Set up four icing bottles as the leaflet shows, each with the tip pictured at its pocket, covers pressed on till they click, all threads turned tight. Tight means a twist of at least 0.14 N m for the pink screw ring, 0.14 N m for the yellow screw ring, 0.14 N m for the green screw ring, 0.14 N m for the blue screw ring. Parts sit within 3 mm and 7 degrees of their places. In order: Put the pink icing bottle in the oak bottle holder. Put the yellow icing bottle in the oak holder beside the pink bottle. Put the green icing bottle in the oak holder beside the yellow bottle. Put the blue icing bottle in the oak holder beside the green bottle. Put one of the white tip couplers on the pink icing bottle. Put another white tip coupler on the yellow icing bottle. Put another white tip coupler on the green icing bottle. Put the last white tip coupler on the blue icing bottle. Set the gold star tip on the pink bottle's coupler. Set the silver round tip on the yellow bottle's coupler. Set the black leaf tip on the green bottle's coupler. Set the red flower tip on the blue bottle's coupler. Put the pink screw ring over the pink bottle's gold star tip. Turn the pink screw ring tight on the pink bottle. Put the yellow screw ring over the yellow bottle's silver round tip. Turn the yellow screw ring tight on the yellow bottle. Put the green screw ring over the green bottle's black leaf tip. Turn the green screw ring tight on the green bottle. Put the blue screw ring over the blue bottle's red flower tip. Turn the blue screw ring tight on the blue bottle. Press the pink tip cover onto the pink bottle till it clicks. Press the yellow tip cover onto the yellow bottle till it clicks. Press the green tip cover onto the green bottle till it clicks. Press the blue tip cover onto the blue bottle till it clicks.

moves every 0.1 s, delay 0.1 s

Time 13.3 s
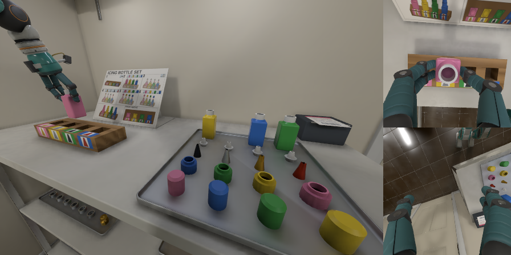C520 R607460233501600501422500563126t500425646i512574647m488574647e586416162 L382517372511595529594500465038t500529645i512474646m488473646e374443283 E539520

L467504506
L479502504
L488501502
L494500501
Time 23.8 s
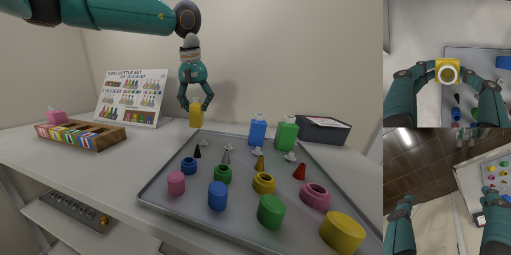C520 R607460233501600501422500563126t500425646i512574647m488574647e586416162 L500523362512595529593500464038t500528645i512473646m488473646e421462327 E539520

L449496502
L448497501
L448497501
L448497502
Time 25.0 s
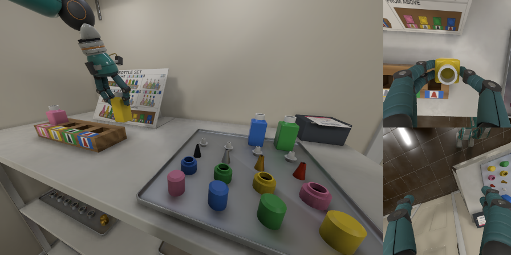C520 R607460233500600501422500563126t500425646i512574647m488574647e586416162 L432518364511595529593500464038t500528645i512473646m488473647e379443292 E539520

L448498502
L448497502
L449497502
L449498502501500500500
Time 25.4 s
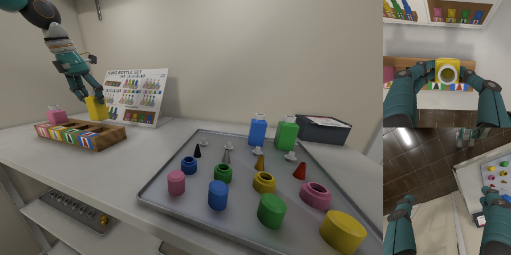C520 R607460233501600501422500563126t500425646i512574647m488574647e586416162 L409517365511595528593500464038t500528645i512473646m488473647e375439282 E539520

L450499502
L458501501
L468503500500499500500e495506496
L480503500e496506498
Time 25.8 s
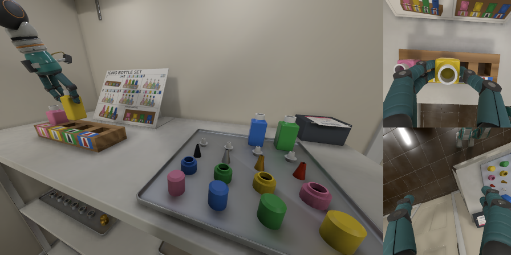C520 R607460233501600501422500563126t500425646i512574647m488574647e586416162 L388517366511595529593500464038t500528645i512473646m488473647e373439278 E539520

L489503501e499502500
L495503501
L498501500
hold
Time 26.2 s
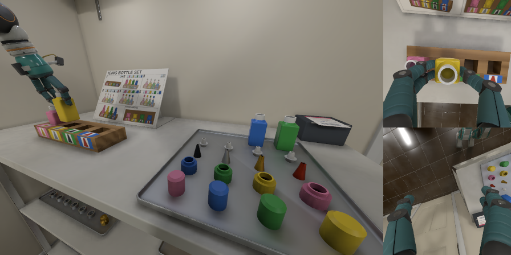C520 R607460233501600501422500563126t500425646i512574647m488574647e586416162 L382519366511595529594500465038t500528645i512473646m488473647e372440277 E539520

L500500499
hold
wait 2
L501504500499502501500
L502508499498503501500
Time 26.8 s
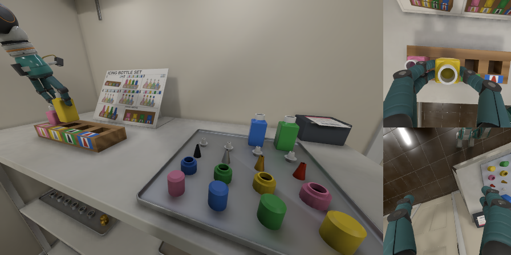C520 R607460233501600501422500563126t500425646i512574647m488574647e586416162 L382519366511595529594500465038t500528645i512473646m488473647e372440277 E539520

L502511499
L501511500
L500514500
L500516500
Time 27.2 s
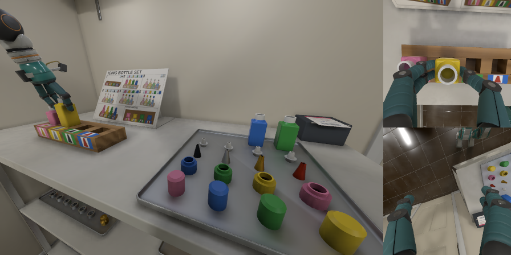C520 R607460233501600501422500563126t500425646i512574647m488574647e586416162 L382524365510596527593500463038t500528645i512473646m488473647e373441279 E539520

L500516501
L500514500
L500510500
L500506500
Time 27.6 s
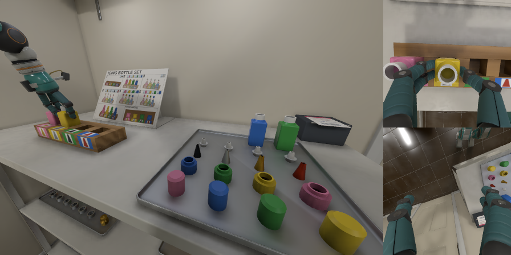C520 R607460233501600501422500563126t500425646i512574647m488574647e586416162 L382531365511596527593500463038t500528645i512473646m488473647e373442282 E539520

L500503500
hold
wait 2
L500501499t500492498i500507498m500507498
L500500499t500499500i500500501m500501500
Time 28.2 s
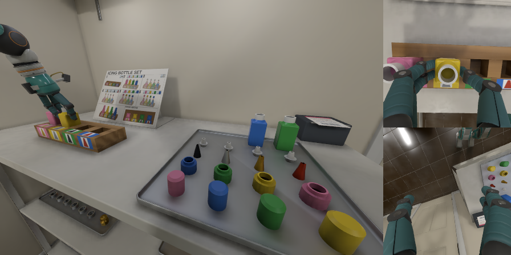C520 R607460233501600501422500563126t500425646i512574647m488574647e586416162 L382532366510596527593501463039t500529645i512473646m488473646e374443283 E539520

Lt500501500i500498500m500498500
Lt500503500i500497500m500497500
Lt500504500i500496500m500496500
Lt500506500i500495500m500494500
Lt500504500
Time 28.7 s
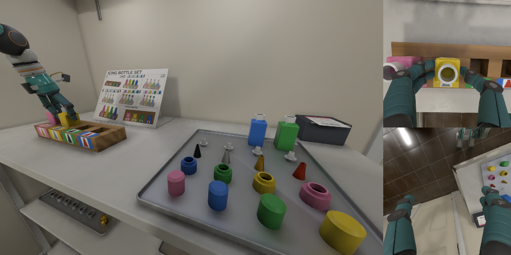C520 R607460233501600501422500563126t500425646i512574647m488574647e586416162 L382532365510596527593500463046t500532645i512469647m488469647e374442283 E539520

Li500497500
L500497500t500501500
L500486500
L501475500
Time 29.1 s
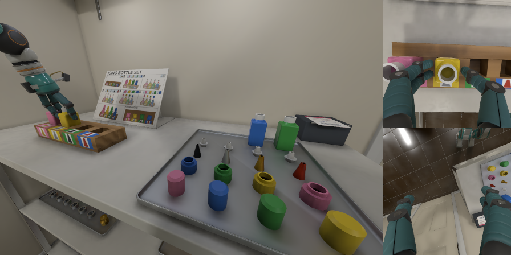C520 R607460233501600501422500563126t500425646i512574647m488574647e586416162 L383531365511596527593500463053t500536645i512466647m488465647e374442282 E539520

L505465499
L514462498
L530469495e499495492
L544479493e500497497
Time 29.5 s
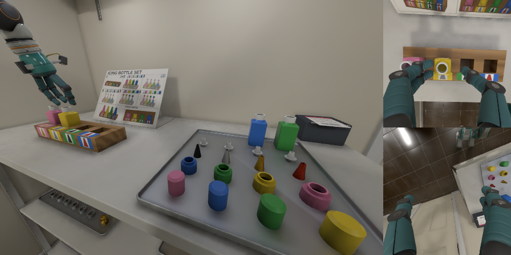C520 R607460233501600501422500563126t500425646i512574647m488574647e586416162 L387516365510596527593501463053t500536645i512466647m488465647e373439278 E539520

L551489493
L553496493
L554500493
L554501492
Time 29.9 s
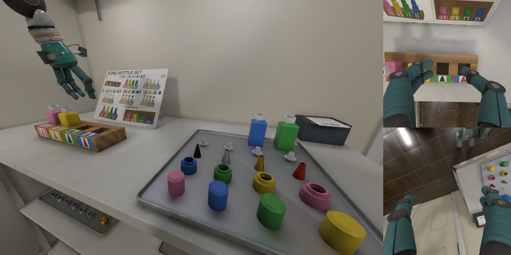C520 R607460233501600501422500563126t500425646i512574647m488574647e586416162 L409512362510596528593501463053t500536645i512466647m488465647e374438278 E539520

L554502492
L554502492
L554502493
L554502493
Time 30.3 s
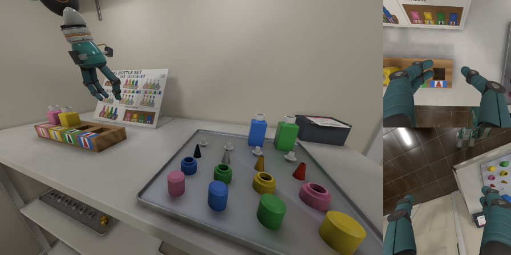C520 R607460233501600501422500563126t500425646i512574647m488574647e586416162 L433513359511596528593501463053t500536645i512466647m488465647e377439287 E539520

L554502492
L554502492
L554502493
L554502493
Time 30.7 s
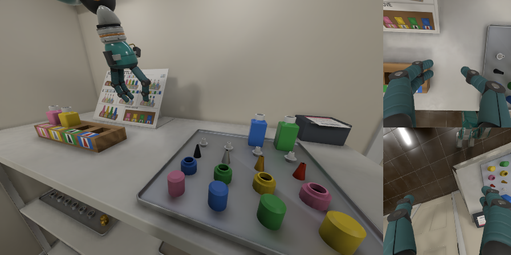C520 R607460233501600501422500563126t500425646i512574647m488574647e586416162 L457514355511596528593500463053t500536645i512466647m488465647e384445301 E539520

L553502493e535519535
L553502493500499500500e538516533
L554501493e543515531
L554501492
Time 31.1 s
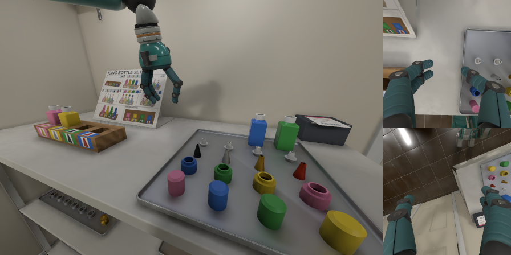C520 R607460233501600501422500563126t500425646i512574647m488574647e586416162 L481514352511596528593500463053t500536645i512466647m488465647e399454317 E539520

L554503492
L554501493501500499500
L554502493
L553502492
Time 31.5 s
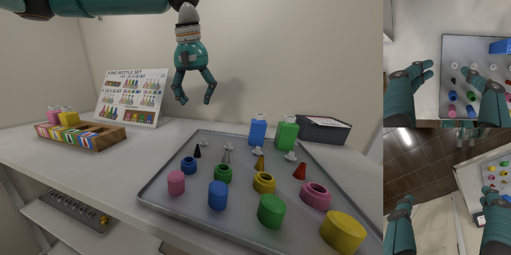C520 R607460233501600501422500563126t500425646i512574647m488574647e586416162 L504515349511595528593500464053t500536645i512466647m488465647e420460327 E539520

L554502492
L554502493
L554502492
L554501492
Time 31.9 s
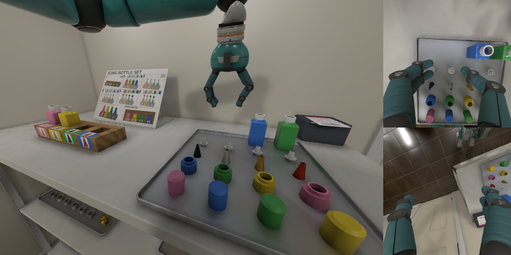C520 R607460233501600501422500563126t500425646i512574647m488574647e586416162 L528516346511595528593500464053t500536645i512466647m488465647e444464331 E539520

L554502492
L554502493
L554503493
L551504493
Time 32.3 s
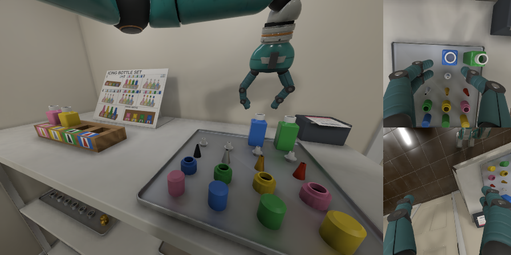C520 R607460233501600501422500563126t500425646i512574647m488574647e586416162 L552517342510595528593501464053t500536645i512466647m488465647e468466327 E539520

L543505494
L533505495
L520505497
L510505499
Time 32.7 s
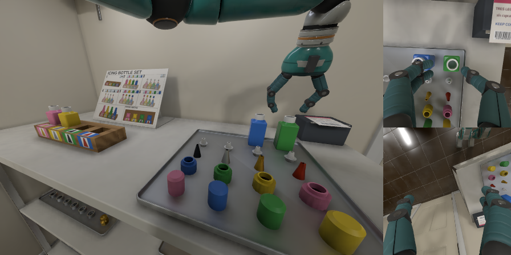C520 R607460233501600501422500563126t500425646i512574647m488574647e586416162 L569519340510595529593501464053t500536645i512466647m488465647e487467317 E539520

L505504500
hold
L500501500
hold
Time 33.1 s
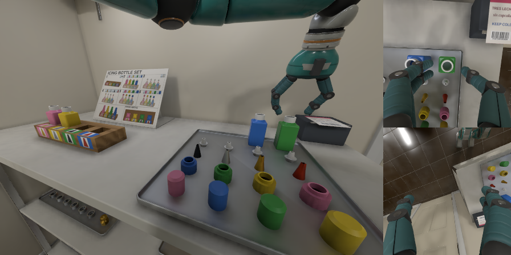C520 R607460233501600501422500563126t500425646i512574647m488574647e586416162 L571520339511595529593500463053t500536645i512466647m488465647e490468315 E539520

hold
L500502500
L500508501
L500516501
L501523502
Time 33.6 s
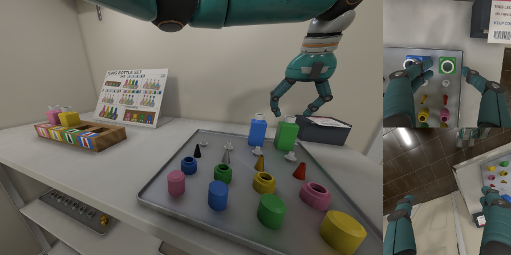C520 R607460233501600501422500563126t500425646i512574647m488574647e586416162 L571523340511595529593500464053t500536645i512466647m488465647e490468315 E539520

L501526502
L500523502
L500516501t500496500i500504500m500504500
L500509501t500495500i500505500m500505500
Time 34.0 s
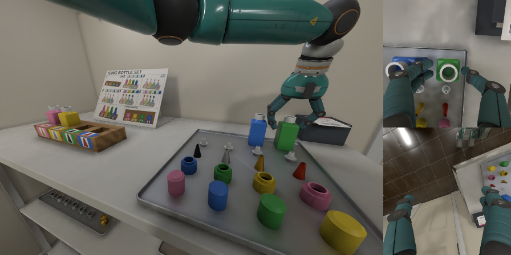C520 R607460233501600501422500563126t500425646i512574647m488574647e586416162 L571533340511595529593500463053t500536645i512466647m488465647e490474315 E539520

Li500505500m500505500
Lt500495500i500505500m500505500
Lt500501500i500505500m500505500
Lt500501500i500505500m500505500
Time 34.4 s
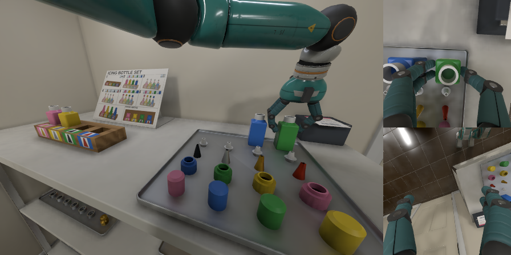C520 R607460233501600501422500563126t500425646i512574647m488574647e586416162 L571534341511595529593500463043t500531645i512471647m488471647e490475315 E539520

Li500501500m500505500
Lt500495499i500503499m500502499
Lt500487497i500506498m500506498
L501498499t500482495i500511497m500510497
L500488499t500482496i500512497m500511497
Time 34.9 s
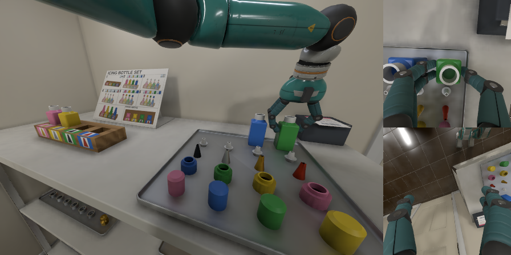C520 R607460233501600501422500563126t500425646i512574647m488574647e586416162 L571534341511595529593500463040t500531645i512473647m488473646e490475315 E539520

L500475500t500483496i500513497m500513497
L500461500t500484496
L499453499i500514496
L496451500
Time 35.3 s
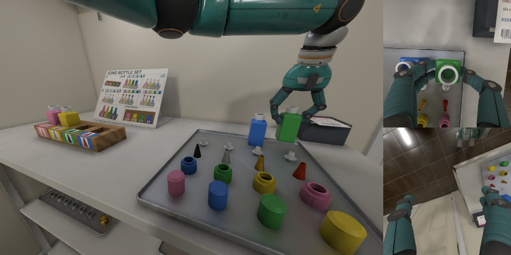C520 R607460233501600501422500563126t500425646i512574647m488574647e586416162 L571525340511595529593500463039t500529645i512473647m488473647e490470315 E539520

L490456501
L474468503
L459479504
L450490506
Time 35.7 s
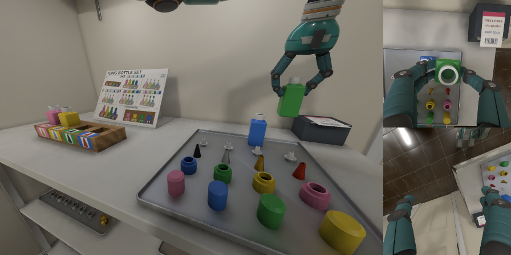C520 R607460233501600501422500563126t500425646i512574647m488574647e586416162 L566506341511595529593500463038t500529645i512473647m488473647e485460318 E539520

L447497506
L447502506
L447505506
L447507505
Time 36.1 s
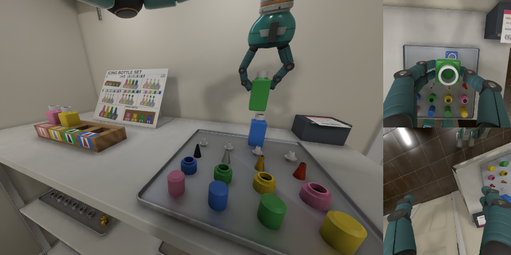C520 R607460233501600501422500563126t500425646i512574647m488574647e586416162 L544504343512595529593500463038t500529645i512473646m488473647e463459327 E539520

L447506505
L447506506500500500500
L448506506
L448506505
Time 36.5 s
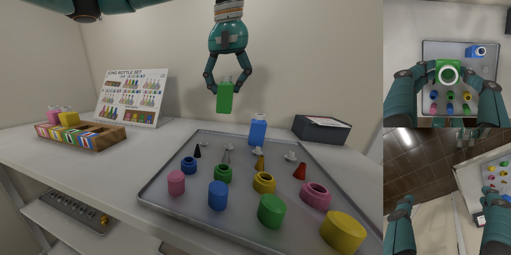C520 R607460233501600501422500563126t500425646i512574647m488574647e586416162 L520507346512595529593500463038t500529645i512473646m488473647e439460330 E539520

L448505505
L448505506
L448505506
L448505505
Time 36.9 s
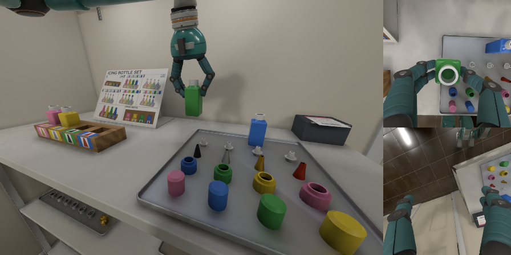C520 R607460233501600501422500563126t500425646i512574647m488574647e586416162 L497509348512595529593499463038t500529645i512473646m488473647e416458326 E539520

L448505505
L448505505
L449505505
L448505506
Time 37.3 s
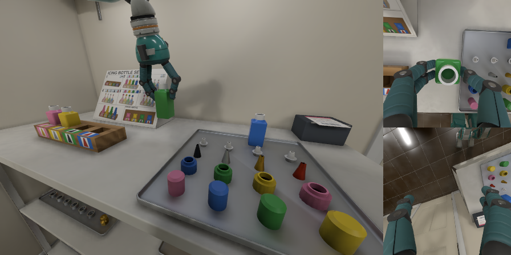C520 R607460233501600501422500563126t500425646i512574647m488574647e586416162 L475512351512595529593499463038t500529645i512473646m488473647e395453314 E539520

L448505506
L448505505
L448505506e480484465
L448505506
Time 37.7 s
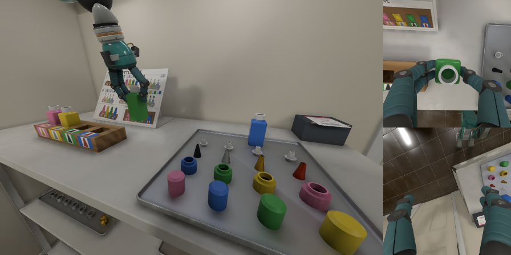C520 R607460233501600501422500563126t500425646i512574647m488574647e586416162 L452514353512595529593499463038t500529645i512473646m488473647e383443297 E539520

L449505506
L448505505
L448505506
L448505506
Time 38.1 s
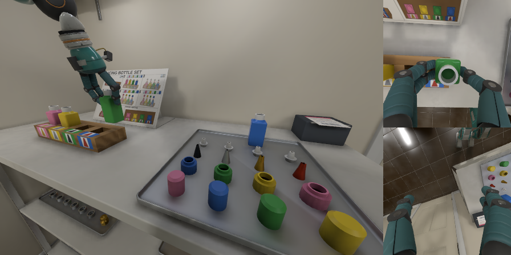C520 R607460233501600501422500563126t500425646i512574647m488574647e586416162 L429517356512595528593499463038t500529645i512473646m488473647e377438284 E539520

L450505505
L458504504
L468502504501500501500e495503492
L480501503
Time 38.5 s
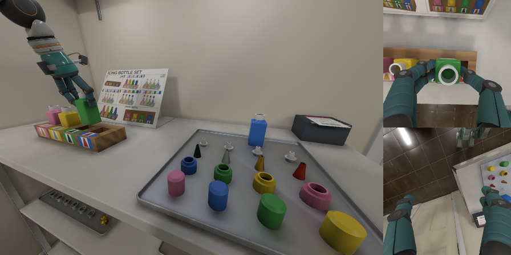C520 R607460233501600501422500563126t500425646i512574647m488574647e586416162 L408519358512595528593499463038t500529645i512473646m488473647e374436277 E539520

L488501501
L494500500
L497499500
hold
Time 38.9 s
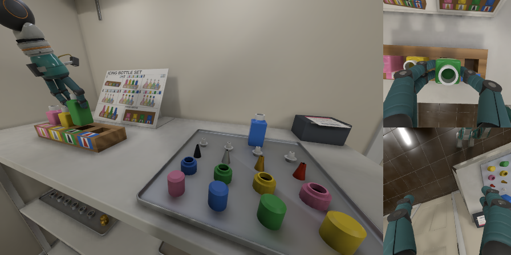C520 R607460233501600501422500563126t500425646i512574647m488574647e586416162 L401520359511595529593500463038t500529645i512473646m488473647e373437275 E539520

hold
L500500500
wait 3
L501503500499500500500
L502507501
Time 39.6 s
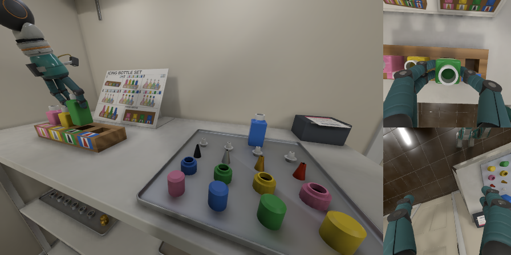C520 R607460233501600501422500563126t500425646i512574647m488574647e586416162 L401520359511595529593501464038t500529645i512473646m488473647e373437275 E539520

L501510501499500500500
L500511500
L500513500
L501516500
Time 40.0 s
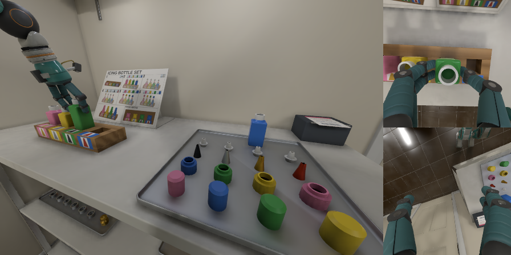C520 R607460233501600501422500563126t500425646i512574647m488574647e586416162 L401525359511596528593500463038t500529645i512473646m488473647e374437277 E539520

L500516500
L500514500
L500510500
L500507499
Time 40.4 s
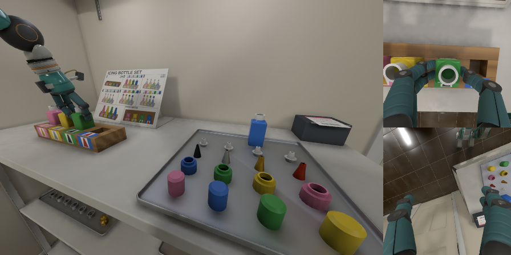C520 R607460233501600501422500563126t500425646i512574647m488574647e586416162 L401531359511596528593500463038t500529645i512473646m488473647e375438280 E539520

hold
L500501500
hold
hold
Lt500488497i500510498m500510498
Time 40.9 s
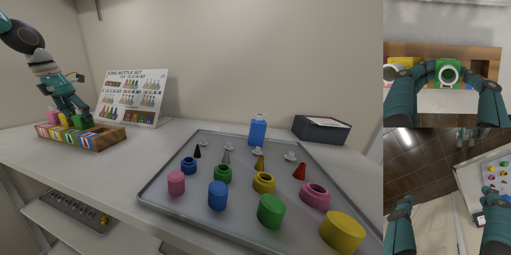C520 R607460233501600501422500563126t500425646i512574647m488574647e586416162 L401532359511595528593500463039t500530645i512473647m488473647e375439281 E539520

L500500500t500496499i500503499m500503499
Lt500501500i500499500m500499500
Lt500502500i500498500m500498500
Lt500503500i500497500m500497500
Lt500504500i500496500m500496500
Lt500506500i500494500m500493500
Lt500503500m500495500
L500497500
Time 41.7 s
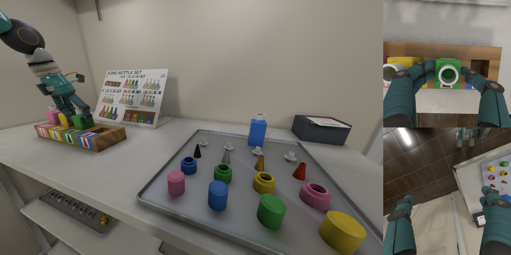C520 R607460233501600501422500563126t500425646i512574647m488574647e586416162 L401532359511595528593500463049t500534645i512469647m488469647e375439281 E539520

L500487500m500498500
L501475499
L505465499
L513462498
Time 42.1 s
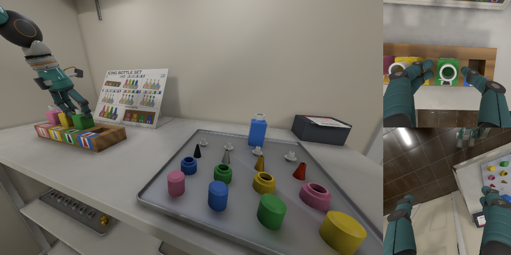C520 R607460233501600501422500563126t500425646i512574647m488574647e586416162 L401527359511595528593500463053t500536645i512466647m488465647e374437279 E539520

L529469497e500499497
L543480496e502502507
L551489497
L553495496
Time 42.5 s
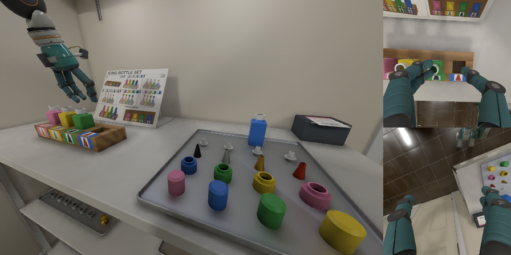C520 R607460233501600501422500563126t500425646i512574647m488574647e586416162 L413513358511595528593500463053t500536645i512466647m488465647e374436278 E539520

L553500495
L553502496
L553503496
L553502496
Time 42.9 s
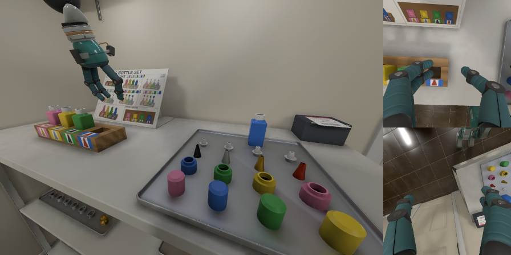C520 R607460233501600501422500563126t500425646i512574647m488574647e586416162 L436513356511595528593500464053t500536645i512466647m488465647e378439288 E539520

L554502496
L554502496
L553502496
L553502497e534522537
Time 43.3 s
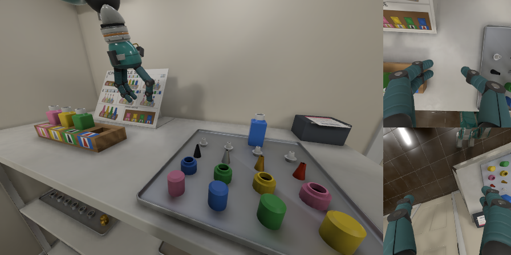C520 R607460233501600501422500563126t500425646i512574647m488574647e586416162 L460514354511595528593500464053t500536645i512466647m488465647e387448305 E539520

L553502497e538519534
L554502496
L554503495
L554502496
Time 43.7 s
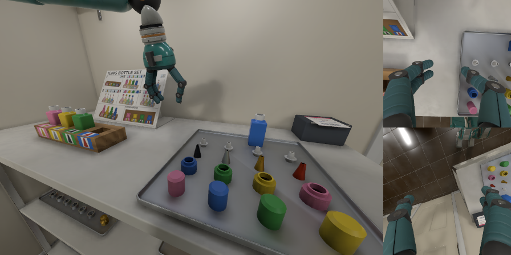C520 R607460233501600501422500563126t500425646i512574647m488574647e586416162 L483515353511595528593500464053t500536645i512466647m488465647e404457320 E539520

L553502496
L553502496
L553502496
L554502496
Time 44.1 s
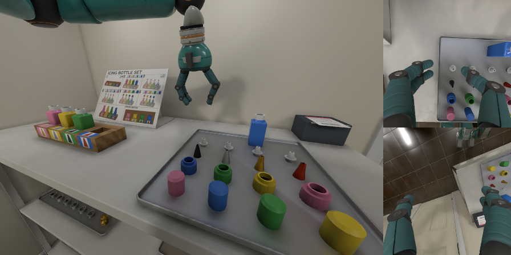C520 R607460233501600501422500563126t500425646i512574647m488574647e586416162 L507516351511595528593500464053t500536645i512466647m488465647e426464329 E539520

L554502496501500499500
L553503496
L553504495
L551504496
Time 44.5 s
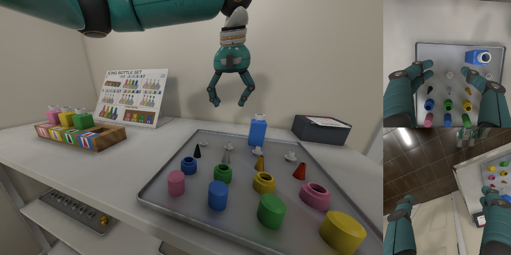C520 R607460233501600501422500563126t500425646i512574647m488574647e586416162 L530517349511595528593500464053t500536645i512466647m488465647e449467330 E539520

L542505497
L532505497
L520505498
L510504499
